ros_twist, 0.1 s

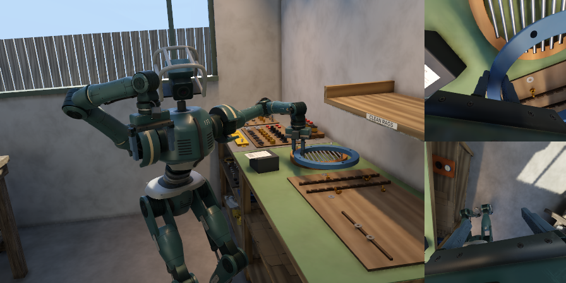R 383 -322 315, 0 0 -100, 0 -100 0, 110. L 286 459 93, 1 0 -100, 93 38 1, 28. Base. Camera 1285 -753 623, -78 56 -28, 60 80 -7

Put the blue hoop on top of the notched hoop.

right_twist: {linear: {x: 0.000, y: 0.000, z: 0.000}, angular: {x: 0.00, y: 0.00, z: 0.00}}
right_gripper: {position: 0.110}
left_twist: {linear: {x: -0.057, y: 0.060, z: 0.017}, angular: {x: -0.04, y: -0.01, z: 0.35}}
left_gripper: {position: 0.000}
cmd_vel: {linear: {x: -0.002, y: 0.002}, angular: {z: 0.00}}
